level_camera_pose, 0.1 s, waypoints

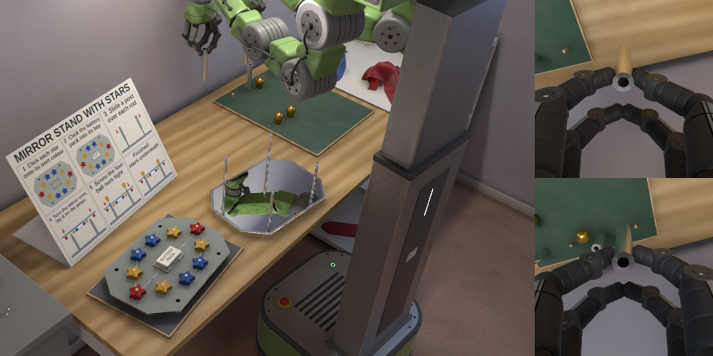R 4 927 1806, 0 100 1, -80 1 -60, 11, tips 18 -13 146, 18 14 146, -18 5 143, -18 -6 143. L -120 928 1701, 0 100 1, -80 1 -60, 11, tips 18 13 146, 18 -14 146, -18 -6 143, -18 5 143. Base. Camera 1172, 5 64 77, 100 -8 0
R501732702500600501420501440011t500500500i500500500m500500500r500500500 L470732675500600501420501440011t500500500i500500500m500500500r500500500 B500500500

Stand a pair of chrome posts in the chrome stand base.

R491725683500600500425500434000t500515493i500478490m500487493r500513493 L456725659500600500425500434000t500484493i500523489m500514493r500486493
